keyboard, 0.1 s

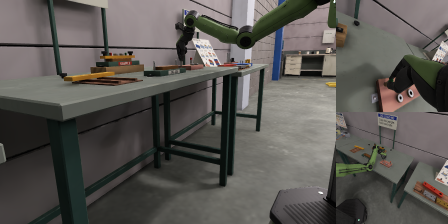R 75 22 1329, 1 100 0, -35 1 94, 0, tips 15 36 124, 16 56 125, 6 44 71, -10 40 63. Base. Camera 944, -1 24 97, 100 2 0

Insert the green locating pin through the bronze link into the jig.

> r6
